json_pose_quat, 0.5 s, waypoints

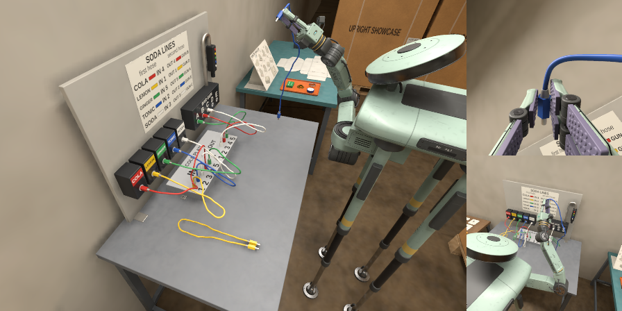R 578 -42 686, 74 35 57, 65 -59 -48, 15. Base. Camera 170 938 915, 41 -62 -66, -84 -55 -1
{"arm": {"position": [0.578, -0.042, 0.686], "rotation": [0.449, -0.460, 0.041, -0.765], "gripper": 0.015}, "base": [0.000, 0.000, 0.000]}

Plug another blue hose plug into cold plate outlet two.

{"arm": {"rotation": [0.449, -0.460, 0.040, -0.765], "gripper": 0.000}}
